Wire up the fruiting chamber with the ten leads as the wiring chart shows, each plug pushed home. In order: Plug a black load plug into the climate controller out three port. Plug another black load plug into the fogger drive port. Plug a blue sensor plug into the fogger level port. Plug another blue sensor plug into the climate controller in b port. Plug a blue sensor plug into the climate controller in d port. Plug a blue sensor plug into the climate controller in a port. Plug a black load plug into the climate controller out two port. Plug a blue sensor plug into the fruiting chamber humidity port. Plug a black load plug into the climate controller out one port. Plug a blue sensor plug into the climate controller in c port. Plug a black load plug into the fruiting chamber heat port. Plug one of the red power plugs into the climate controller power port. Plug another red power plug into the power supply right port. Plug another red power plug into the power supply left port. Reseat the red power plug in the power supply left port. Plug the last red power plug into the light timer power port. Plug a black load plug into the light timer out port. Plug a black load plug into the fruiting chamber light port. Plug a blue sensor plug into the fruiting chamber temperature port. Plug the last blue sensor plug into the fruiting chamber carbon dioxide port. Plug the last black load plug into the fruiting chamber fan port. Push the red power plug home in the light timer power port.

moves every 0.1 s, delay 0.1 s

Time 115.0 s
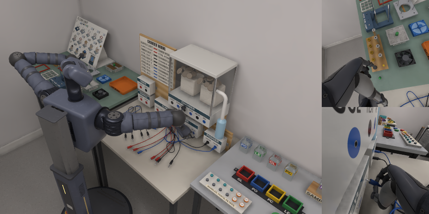C538 R544827592539588526556500417000t517536605i519558606m507545562r490543556l478542551e515741537 L357771664551585490575450456072t515512623i516394624m506456574r490460566l479461560e280702624

hold
hold
hold
hold
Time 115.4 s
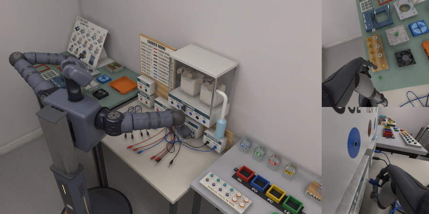C538 R544827592539588526556500417000t518536604i519558606m507545562r490543556l478542551e515741537 L357771664551585490575450456072t515512623i516394624m506456574r490460566l479461560e280702624

hold
hold
hold
hold
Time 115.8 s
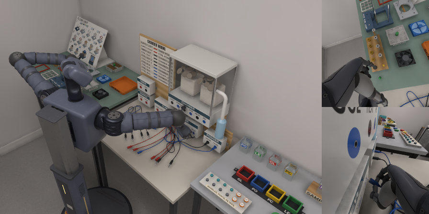C538 R544827592539588526556500417000t519536604i519558606m507545562r490543556l478542551e515741537 L357771664551585490575450456072t515512623i516394624m506456574r490460566l479461560e280702624

hold
hold
hold
hold
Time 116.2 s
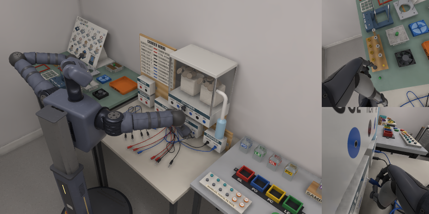C538 R544827592539588526556500417000t519536604i519558607m507545562r490543556l478542551e515741537 L357771664551585490575450456072t515512623i516394624m506456574r490460566l479461560e280702624

hold
hold
hold
hold
